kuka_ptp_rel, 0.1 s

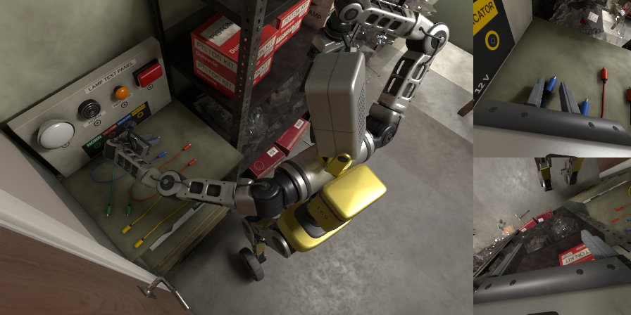R joints 156 37 -108 100 144 -103 62, 301 -144 419, 2 2 -100, 0 100 2, 110. L joints 64 45 -61 29 -56 82 -98, 568 384 24, 27 -72 -64, -93 -36 0, 30. Torso joints 418. Base. Camera -114 488 1094, 36 -30 -89, -54 -84 7

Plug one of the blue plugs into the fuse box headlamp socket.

L: PTP_REL {A1 0.06, A2 -0.44, A3 -0.02, A4 -0.80, A5 -0.03, A6 0.09, A7 -0.41}
